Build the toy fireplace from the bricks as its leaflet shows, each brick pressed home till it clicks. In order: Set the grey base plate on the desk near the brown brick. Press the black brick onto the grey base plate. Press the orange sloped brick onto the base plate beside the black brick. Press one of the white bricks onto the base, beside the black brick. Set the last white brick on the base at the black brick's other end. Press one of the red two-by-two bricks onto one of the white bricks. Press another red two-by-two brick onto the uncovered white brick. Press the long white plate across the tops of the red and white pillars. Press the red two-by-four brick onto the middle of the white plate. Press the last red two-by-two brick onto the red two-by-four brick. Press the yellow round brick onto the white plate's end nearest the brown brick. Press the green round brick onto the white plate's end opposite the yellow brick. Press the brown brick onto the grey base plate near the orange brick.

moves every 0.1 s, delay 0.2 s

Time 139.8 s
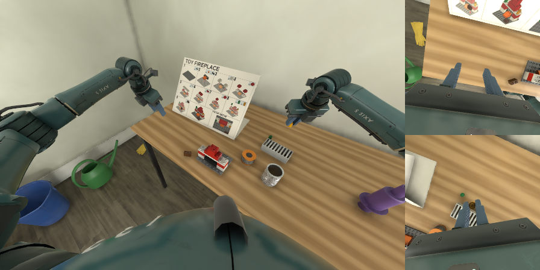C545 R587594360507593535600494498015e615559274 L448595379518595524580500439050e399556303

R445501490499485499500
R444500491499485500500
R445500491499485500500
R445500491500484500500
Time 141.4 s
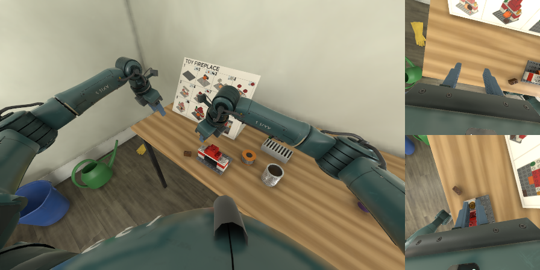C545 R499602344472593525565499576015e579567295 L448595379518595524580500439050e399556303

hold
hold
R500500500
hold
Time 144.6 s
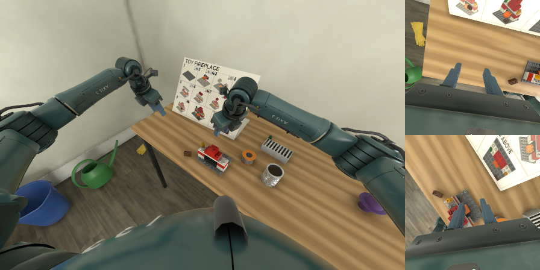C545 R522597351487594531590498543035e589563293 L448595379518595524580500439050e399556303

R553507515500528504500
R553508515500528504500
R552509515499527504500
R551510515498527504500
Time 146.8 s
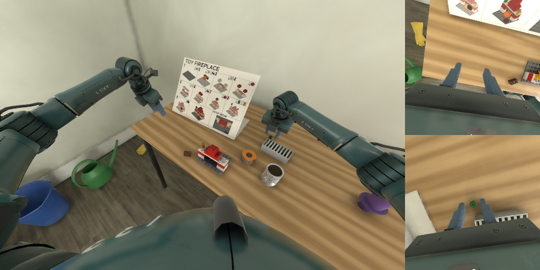C545 R581620368520595524574501433035e598569285 L448595379518595524580500439050e399556303

R499505500
hold
hold
R500500500
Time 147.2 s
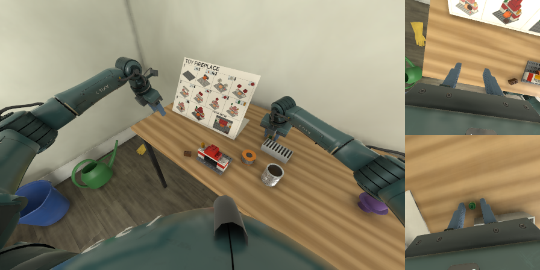C545 R581623368520595524574501433035e598570285 L448595379518595524580500439050e399556303

R500500500500500500465
hold
hold
hold
hold
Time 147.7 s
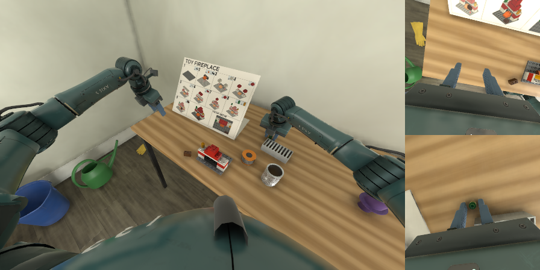C545 R581623368520595524575501433023e598570285 L448595379518595524580500439050e399556303

hold
hold
hold
R500491500
R500481500500499500500
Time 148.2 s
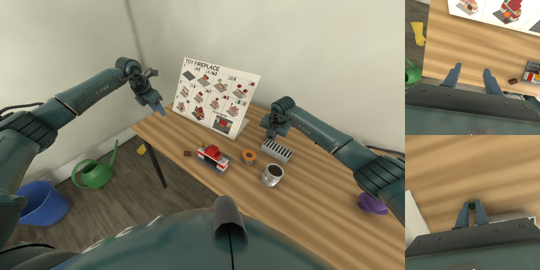C545 R581623368520595524575501433015e598570285 L448595379518595524580500439050e399556303

R500467500500490502500
R497460498500479503500
R486462490501473503500
R472472481501472501500
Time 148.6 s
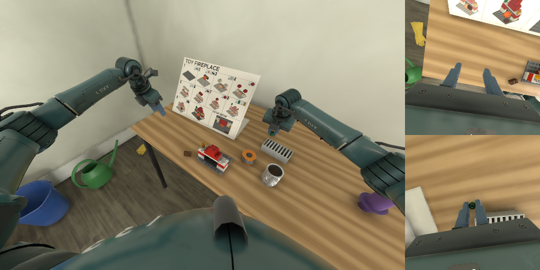C545 R581611367515595527583503445015e602565284 L448595379518595524580500439050e399556303

R463483475501472499500
R459491473501472497500
R458496472500472496500
R458497472499473496500
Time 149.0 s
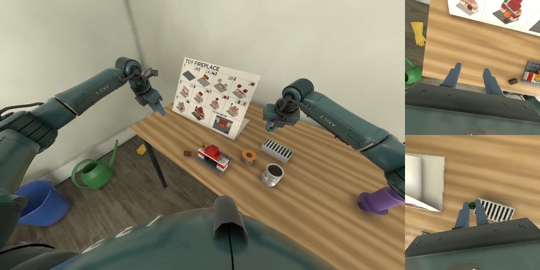C545 R569603359505595532598503478015e607564280 L448595379518595524580500439050e399556303

R458498472498473496500
R458498472498473496500
R458497472498473497500
R458497473497473499500
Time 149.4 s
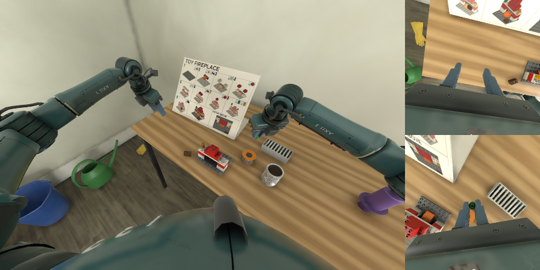C545 R549601346497595531597495523015e606564281 L448595379518595524580500439050e399556303

R457501472497472500500
R459506473498472501500
R464512476498474503500
R468515479499477505500
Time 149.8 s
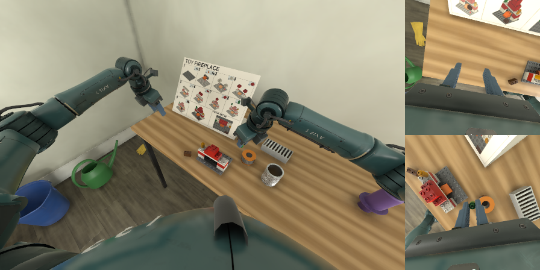C545 R533601335488596526583495555015e603565283 L448595379518595524580500439050e399556303

R477513484499483505500
R487509491500489503500
R494507496
R498507499
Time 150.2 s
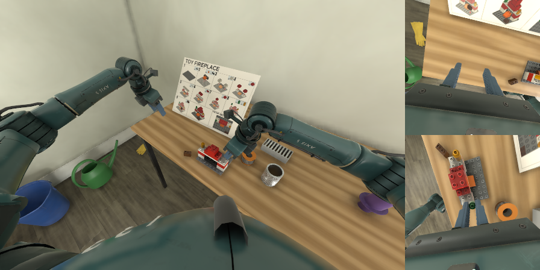C545 R521607327476595519562500578015e600569283 L448595379518595524580500439050e399556303

R500504500500500500500
hold
hold
R501506501
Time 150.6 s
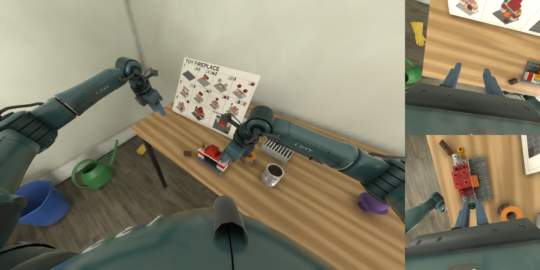C545 R521609327475595519561500579015e600570283 L448595379518595524580500439050e399556303

R502512502
R501512501
R500509500500500500500
R500509499
R500508499
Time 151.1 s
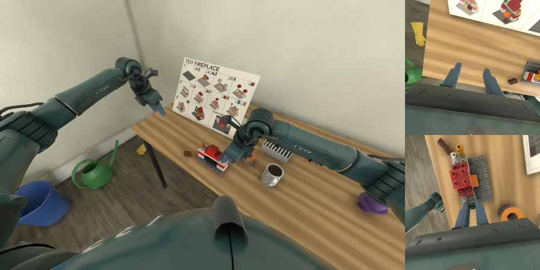C545 R521611328475595519561500579015e600571283 L448595379518595525580500439050e399556304

R500505499
R500502499
R500501499
hold
